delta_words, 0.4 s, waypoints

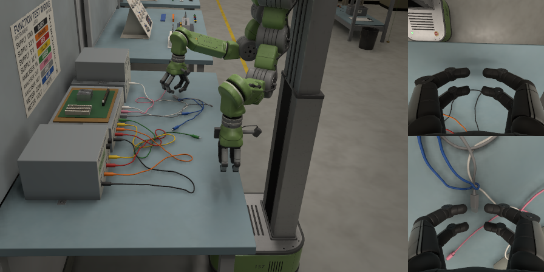R -103 750 1738, -10 99 -2, -77 -10 -63, 27, tips 19 -22 131, 18 21 131, -18 21 130, -18 -21 131. L 106 695 1051, -1 100 0, 6 0 -100, 20, tips 19 18 131, 18 -18 130, -18 -18 130, -18 18 130. Base. Camera 781, 2 49 87, 100 -5 0

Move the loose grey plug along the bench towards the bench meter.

R left 1 down 28 away 1 tipaway 1 tipleft 8 open 1t500500500i500500500m500500500r500500500 L right 1 away 1 open 1t500500500i500500500m500500500r500500500 B500500500
